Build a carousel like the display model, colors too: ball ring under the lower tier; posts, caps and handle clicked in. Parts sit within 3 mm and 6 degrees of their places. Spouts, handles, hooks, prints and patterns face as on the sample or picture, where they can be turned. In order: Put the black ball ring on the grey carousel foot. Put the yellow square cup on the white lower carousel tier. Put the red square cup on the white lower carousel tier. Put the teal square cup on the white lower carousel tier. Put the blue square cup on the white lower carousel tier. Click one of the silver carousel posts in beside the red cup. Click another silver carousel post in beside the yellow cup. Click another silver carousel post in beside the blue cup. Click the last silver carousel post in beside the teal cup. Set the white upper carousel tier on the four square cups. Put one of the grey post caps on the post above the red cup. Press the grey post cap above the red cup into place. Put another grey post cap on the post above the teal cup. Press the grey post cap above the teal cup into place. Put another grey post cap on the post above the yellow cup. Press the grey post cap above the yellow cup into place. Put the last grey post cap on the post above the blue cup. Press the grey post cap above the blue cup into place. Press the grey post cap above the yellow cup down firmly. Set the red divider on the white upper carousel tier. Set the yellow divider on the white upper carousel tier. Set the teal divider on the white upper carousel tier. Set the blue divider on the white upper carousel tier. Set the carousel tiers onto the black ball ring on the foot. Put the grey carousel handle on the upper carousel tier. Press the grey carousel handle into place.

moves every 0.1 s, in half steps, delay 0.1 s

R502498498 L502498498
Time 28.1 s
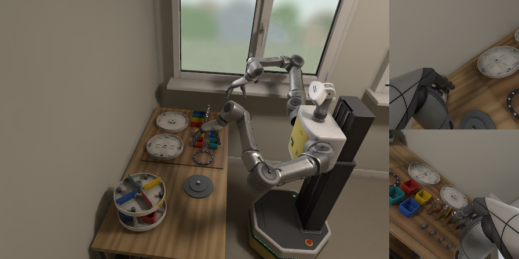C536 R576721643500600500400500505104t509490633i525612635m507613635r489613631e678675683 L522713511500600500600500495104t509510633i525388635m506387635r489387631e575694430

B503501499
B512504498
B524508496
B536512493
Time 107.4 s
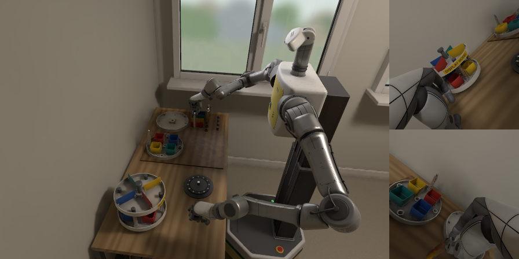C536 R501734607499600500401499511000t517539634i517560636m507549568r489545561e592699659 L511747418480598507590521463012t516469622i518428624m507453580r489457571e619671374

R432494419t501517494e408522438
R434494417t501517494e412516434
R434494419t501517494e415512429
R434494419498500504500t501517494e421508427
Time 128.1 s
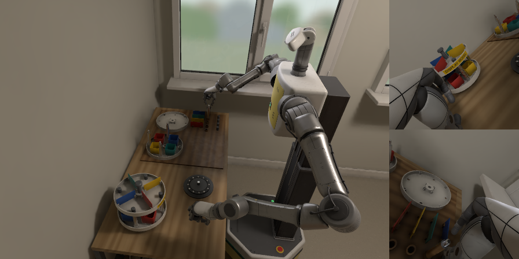C536 R531748663500600500407500536012t515531634i517571636m507546580r489543571e638673676 L510747418480598508590521463012t516469622i518428624m507453580r489457571e619671374

R502510500t501503500i500495500
R502504500t501503500i500495500
Rt500503500i500495500
Rt500503500i500495500
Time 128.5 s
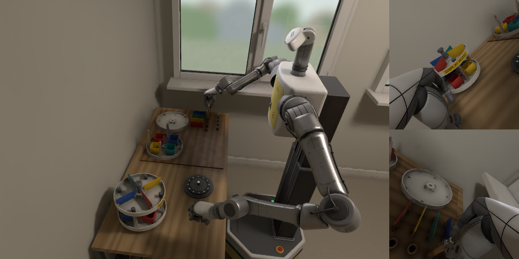C536 R531750664500600500407500536005t516535634i517565636m507547580r489543571e637674675 L510747418480598508590521463012t516469622i518428624m507453580r489457571e619671374

Rt501504500i501495500
Ri501494500
Rt500501500i500498499
Rt500506498i501492497m500500499r500500499
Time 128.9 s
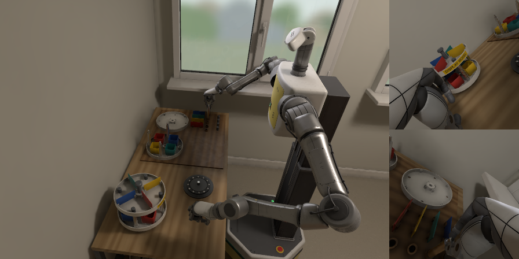C536 R531750664500600500407500536001t516537634i518561636m506547580r489543571e637674675 L510747418480598508590521463012t516469622i518428624m507453580r489457571e619671374

R502496500t501513495i502487494m500500497r500500497
R502470500t502517494i503484494m500500496
R500444496t502517494r500500497e494450515
R487440473t502517495m500500497r500500497e482460514
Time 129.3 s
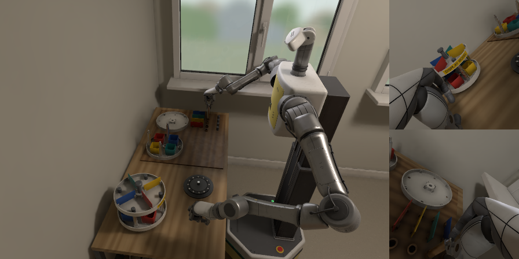C536 R531746664500600500407500536000t516538634i518559635m507547577r489543569e637669677 L510747418480598507590521463012t516469622i518428624m507453580r489457571e619671374

R474452449500496500500t501516495i502484494m500500497r500500497
R464462430500494500500t501516495m500500497r500500497
R458472418500492500500t502515494m500500497r500501497
R454484413500492502500t501516494m500500497r500501497
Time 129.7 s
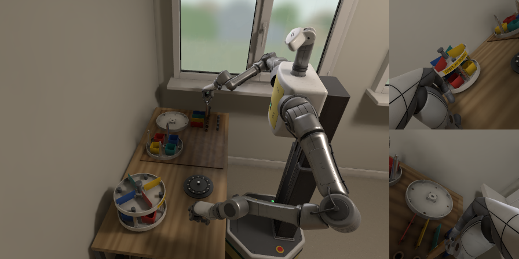C536 R524737652500600500406500533000t517538634i517560636m507547573r489544565e628672677 L510747418480598507590521463012t516469622i518428624m507453580r489457571e618671374

R453494409498492502500t501516494i503484493m500500497r500501497
R453498407498492502500t501516495m500500497
R453498409500492500500t501516495m500501497r500501498
R453500409500492500500t502516495
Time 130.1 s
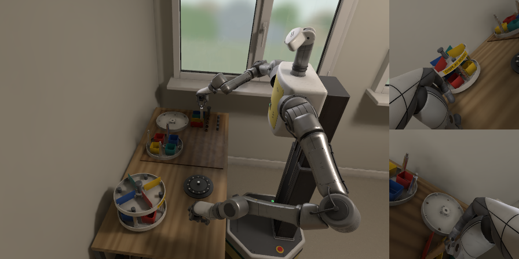C536 R514736633499600500404499528000t517538634i518559635m507547570r489545562e613686672 L510747418480598507590521463012t516469622i518428624m507453580r489457571e619671374

R453502409500492502500t502516495m500501498r500502499e419552459
R453504409498494502500t502516495e420546455
R453502409498494502500t502516494
R453502411500492502500t502516494
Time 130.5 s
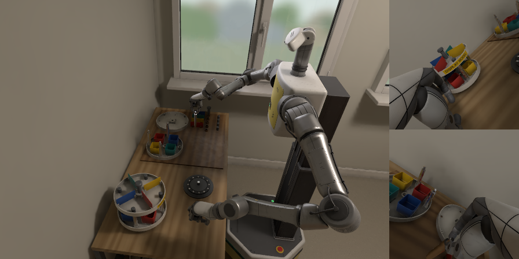C536 R503736613498600500403498523000t516538634i518559635m507548568r489547560e596697662 L510747418481598507590521463012t516469622i518428624m507453580r489457571e619671374

R455502411500492502500t502516494
R453502409500492502500t502516495
R453502409500492502500t502516495
R453502411498492502500t502516495e426516438
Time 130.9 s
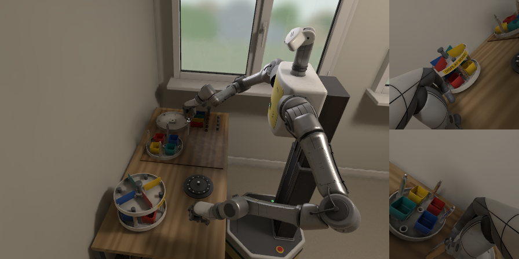C536 R492737593498600501401497517000t517538634i518559635m507548568r489547560e579704649 L510747418480598507590521463012t516469622i518428624m507453580r489457571e619671374

R456504413498492502500t502516495e433512439
R463512428500494502500t502516494e447512444
R474520447500496502500t502516494
R487520473t502516494
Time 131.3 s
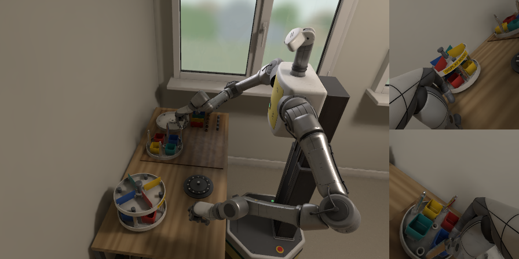C536 R484739577497600501401497512000t516538634i518559635m507548568r489547560e569706640 L510747418481598508590521463012t516469622i518428624m507453580r489457571e619671374

R497516492t502516495
R504510502t502516495
Rt502516495
R502498502t502516494
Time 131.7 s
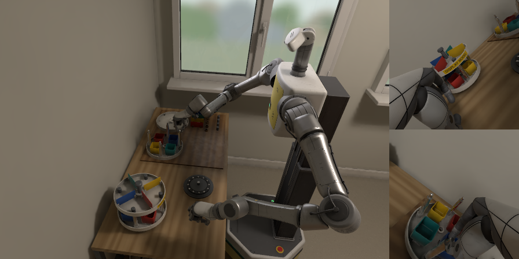C536 R482743574496600500401496512000t517538634i518559635m507548568r489547560e568708636 L511747418480598508590521463012t516469622i518428624m507453580r489457571e619671374

Rt502516494
Rt502516494
R500504502500498500500t502516495
R500510504t502516495
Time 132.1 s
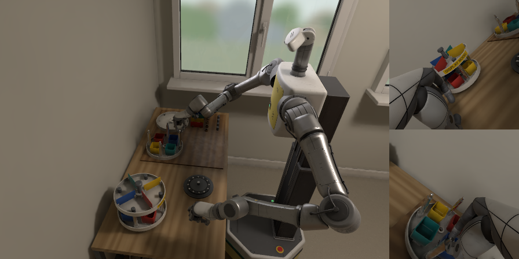C536 R482743573496600500401496511000t517538634i518559635m507548568r489547560e568708636 L510747418480598508590521463012t516469622i518428624m507453580r489457571e619671374

R500516504t502516495
R500520502t502516494i503485494
R502518500t502516494
R502514502t502516494
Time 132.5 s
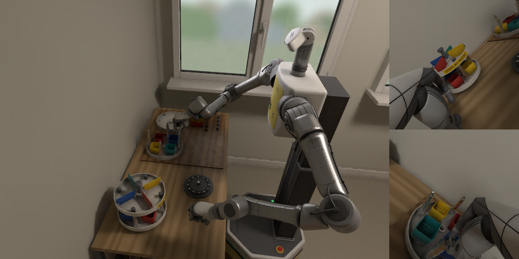C536 R481746574497600501401497511000t517538634i518559635m507548568r489547560e569709636 L510747418480598508590521463012t516469622i518428624m507453580r489457571e619671374

R502508502t502516495
hold
hold
R502508502t502520493i502481492
